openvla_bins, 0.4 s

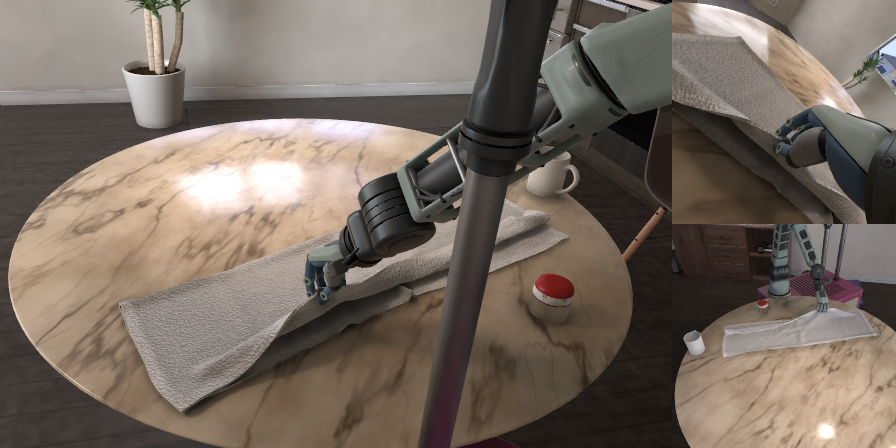R -16 110 878, -5 86 50, -66 -41 63, 0, tips 17 42 101, 24 49 106, 4 43 104, -11 42 103, -23 43 92. Camera 1337, 5 -86 -50

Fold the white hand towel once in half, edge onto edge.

135 146 135 127 140 134 0 128 129 128 128 127 128 128 128 128 128 128 128 128 128 128
